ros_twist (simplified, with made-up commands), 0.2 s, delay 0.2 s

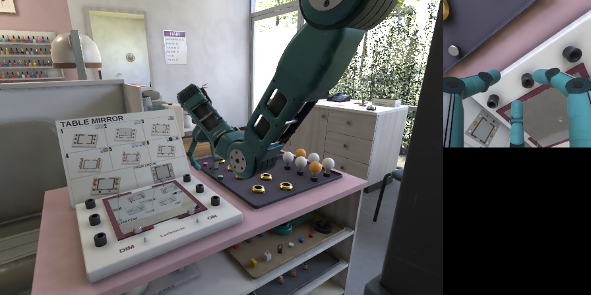R 524 6 112, 0 0 -100, -44 90 0, 52, tips 0 -35 152, 30 17 153, -30 17 152. Base. Camera -177 359 427, 82 -48 -30, -51 -86 -2

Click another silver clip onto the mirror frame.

twist: {linear: {x: 0.158, y: -0.167, z: 0.030}, angular: {x: 0.02, y: 0.00, z: -0.68}}
gripper: {position: 0.053}
thumb: {thumb_x: 0.000, thumb_y: 0.000, thumb_z: 0.000}
index: {index_x: 0.000, index_y: 0.000, index_z: 0.000}
middle: {middle_x: 0.000, middle_y: 0.000, middle_z: 0.000}
cmd_vel: {linear: {x: 0.000, y: 0.000}, angular: {z: 0.00}}
